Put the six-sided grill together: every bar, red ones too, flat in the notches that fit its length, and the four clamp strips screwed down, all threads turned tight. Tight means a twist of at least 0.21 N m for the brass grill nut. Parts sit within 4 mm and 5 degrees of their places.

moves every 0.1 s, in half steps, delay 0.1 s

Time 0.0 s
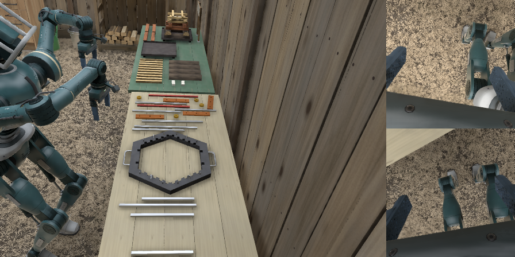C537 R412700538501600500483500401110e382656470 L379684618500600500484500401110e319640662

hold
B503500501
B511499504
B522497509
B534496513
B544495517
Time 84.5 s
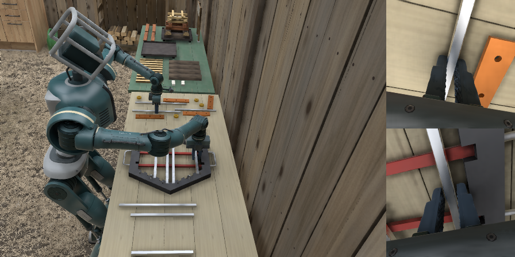C537 R521759537501600500600499507018e480689476 L461764641499600500506500400012e395682663

R500442490 L500432498
R500424474 L500408498
R498424452500492500500 L507402485500494500500
R496440428500476500500 L516408463500486500500
R495464412500458502518 L526430439502476500500
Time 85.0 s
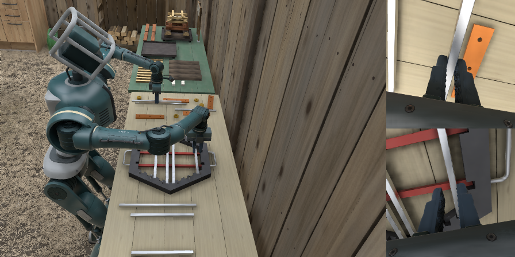C537 R521742529501600500599499512018e480680468 L462743639499600500510500400012e391679663

R496484405500442502500 L533456419502466500500
R496498403500432502500e492498453 L539478408500460500500e584512496
R498506403500430500500e476496419 L541490406498458500500e593512486
R495512401502430500500 L543492405500458500500e598512481
R495516399500430500500 L538500404500460500500e597516473
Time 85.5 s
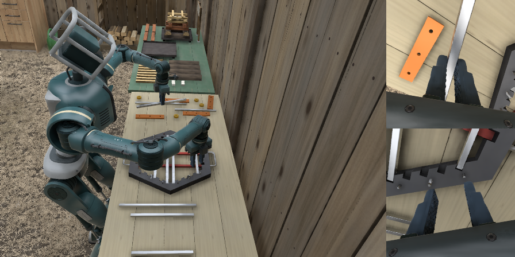C537 R520739503501600500576499565036e476677445 L472734616499600500543501410012e410683662

R496518403500430500500 L541498406500460498500e596512465
R496518405500430500500 L540498404498458498500e594512457
R494520408500432502500 L542498403498458500500e596510447
R495520414500436502500 L542498403500458500500e591506442
R497518425500444500500 L540498404500458500500
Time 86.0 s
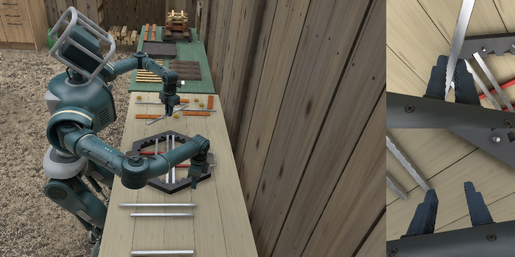C537 R519744477500600500522500598036e466679426 L484735589499600501574501433012e438686651

R498514443500456500500 L540496404500458498500
R498510466500474500500 L541496406500458498500
R500504486500488500500 L541498406498458498500
L541498406498460500500
L541498406500460500500
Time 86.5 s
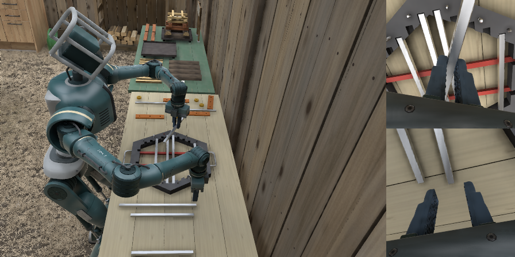C537 R519747466500600500493500600036e461681419 L495735562499600500595501468012e459688631

R500500500 L541498408500460498500
L538498412500462498500e536496415
L532498428498468500500e525492431
L525498445498476500500
L516498465500484498500
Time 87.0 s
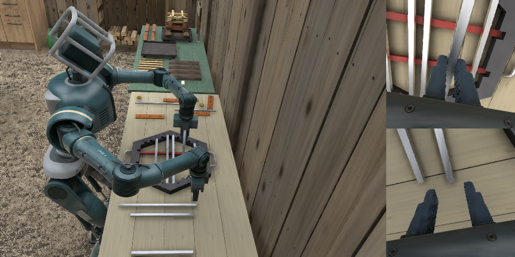C537 R519747466500600500493500600036e461681419 L505735539499600500600501502012e471687607

hold
hold
hold
L500498500
R486504498500500500490
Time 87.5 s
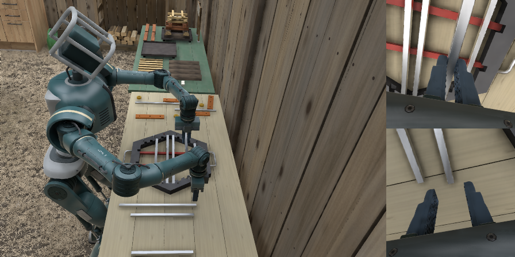C537 R519747466500600500493500600036e461681419 L507735536500600500600500507012e472687603

R459510497
R432518495 L498514500
R414522494 L498546500500498500500
R406524494500500498500 L500574500
R404526494 L502588502500500500500
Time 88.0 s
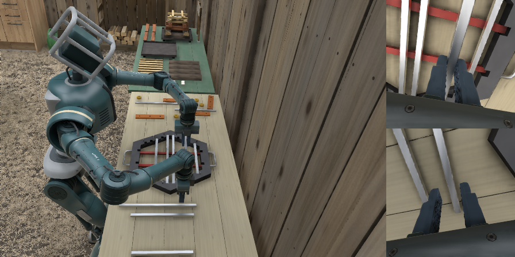C537 R503751465501600500493500600026e454682412 L507742536500600501600500507012e472690603

R408524496 L500576500500502500500
R416522494 L500552500e496520499
R438524496 L500530500e498508500
R471530499e491506495 L500518500
R494530499e505504503 L500514500
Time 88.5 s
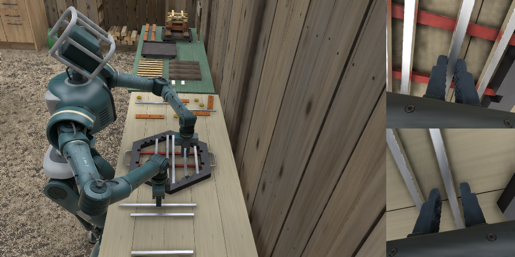C537 R482758464501600500493500600026e441684403 L507758537500600501600500507012e470698602

R502524500e504504501 L500514500
R502514500e505504503 L500512500
hold
R500500500
L500498500
hold
R500500500500500500474 L500500500500500500510
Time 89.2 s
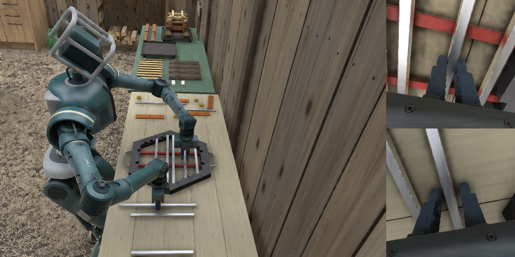C537 R482763463501600500493500600026e442685404 L507761536500600501600500506012e470700602

L500500500500500500506
hold
hold
hold
hold
R500490500 L500486500
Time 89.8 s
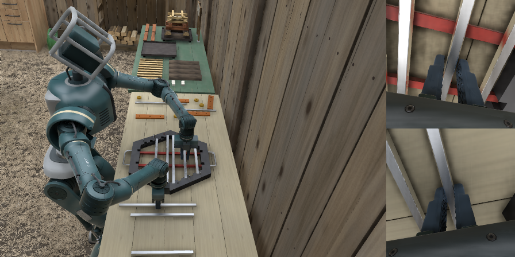C537 R482763463501600500493500600012e442685404 L507761536500600501600500506018e470700602

R500470500 L500462500
R500444502 L498436511
R500422502 L495416529
R499412508500494500500 L493418554500506500500
R501414518500482500500 L489438577500516500500e482462572
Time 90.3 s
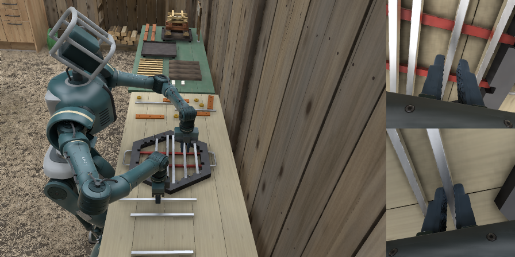C537 R482752463501600500493500600012e440682403 L506748539500600501600500507018e470694605

R500426536500468500500 L488460595500528500518
R500442557500456500500 L487478604500540500500
R498462573500450500500e557478537 L485494604500544500500
R498476582500450500500e565478550 L486502606500546500500
R498486585500450500500e566486554 L486506608500546502500
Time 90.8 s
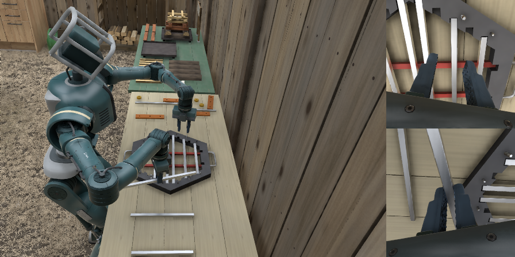C537 R481734476501600500461500592012e448676408 L503738565501600500598499478036e461688627

R498492585502448500500e563490562 L486508608502546502500
R496496586502448500500 L486508606502546500500
R496498584500448498500 L486510606500548500500
R498498585500450498500 L488510606500548500500
R498498585502450500500 L488510606500546500500
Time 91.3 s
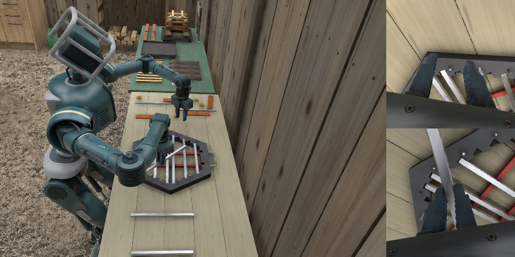C537 R481733499501600500422501562012e465674426 L499740594500600500579500438036e444688646

R496498586502448500500 L488510606502546500500
R496498586500448500500 L486512606502546500500
R498498582500452500500 L486514606500546500500e446486528
R497498578502456500500 L488516606500548500500
R497498565502460500500 L489514601502546500500
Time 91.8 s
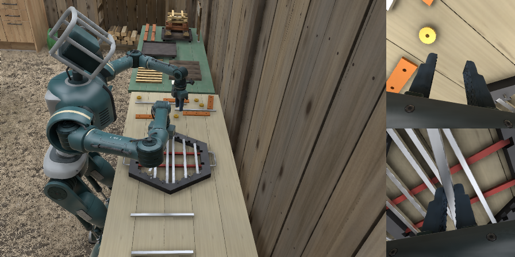C537 R480733523501600500402501518012e477674448 L495743624500600500545500411036e427686657

R499498551500470500500 L488514593502542500500
R499498533500482500500 L490512581500536500500
L492510562500528500500
L494506538502518500500
L498502514502508500500
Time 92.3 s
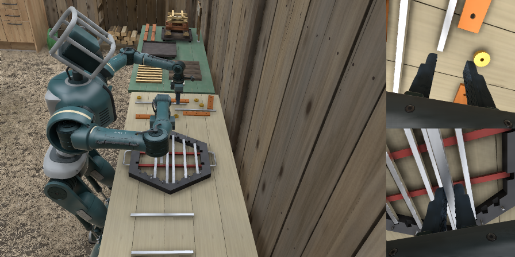C537 R479733535501600500400501494012e479675459 L492747648500600499510500401036e418685660

hold
L500500500
hold
R500514500
R500546500e501516504
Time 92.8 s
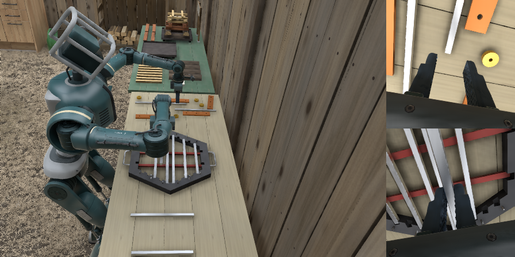C537 R479733535501600501400501494012e479675459 L492747650500600500507500400036e417685660

R500574500 Le498498500
R500586500
R498576498
R498554498
R500530500
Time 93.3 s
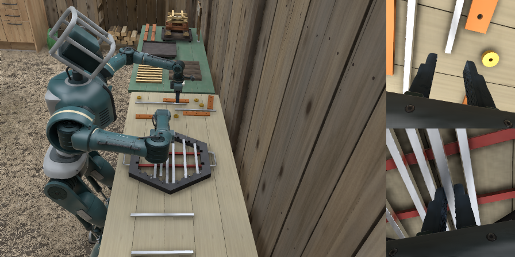C537 R479753534501600501400501494012e480683460 L492747650500600500507500400036e417685660

R500518500
R500514500
R500516500
R500512500
hold
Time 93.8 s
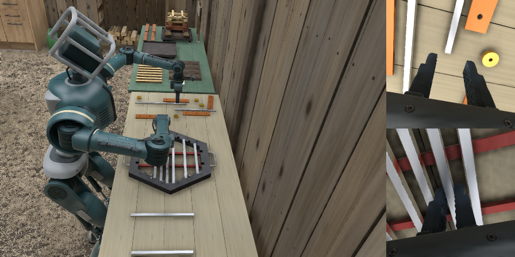C537 R479759534501600500400501494012e480687461 L492747649500600500507500400036e417685660

R500498500
hold
hold
R500500500500500500510
R500500500500500500506
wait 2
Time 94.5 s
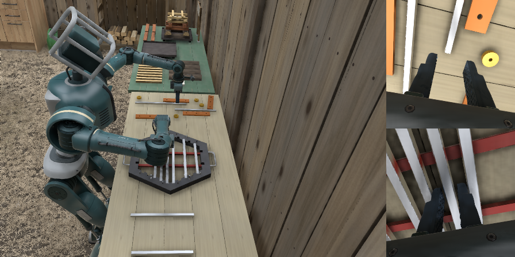C537 R479759534501600500400501494018e480687461 L492747649500600500507500400036e417685660

R500488500
R500464500
R504438489
R511420472
R524422449500506500500
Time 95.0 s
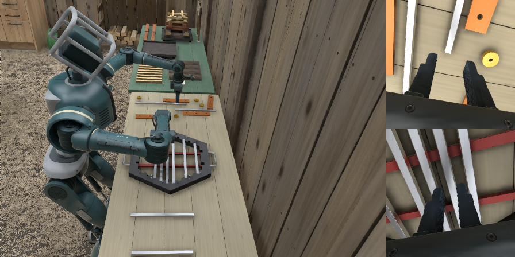C537 R480749533501600500400501494018e480683460 L492747650500600500507500400036e417685660

R532442428500520500500
R540466414500536500518
R543486405500550502500
R542498403500558502500
R542506403498560500500
